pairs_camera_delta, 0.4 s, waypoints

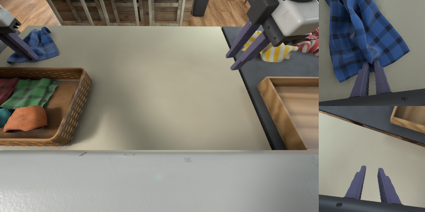R 209 -129 353, 0 31 95, 17 94 -30, 30. L -530 -205 526, 0 42 91, 100 -4 2, 13. Base. Head 0 60. Camera 1147, 0 -50 -87

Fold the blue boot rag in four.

R: position x=+0 y=+0 z=+0 | L: position x=-1 y=+2 z=+3 rotation rx=+0.0 ry=+0.0 rz=-0.1 grip=-7 | base forward=+0 left=+0 turn_left=+0.0
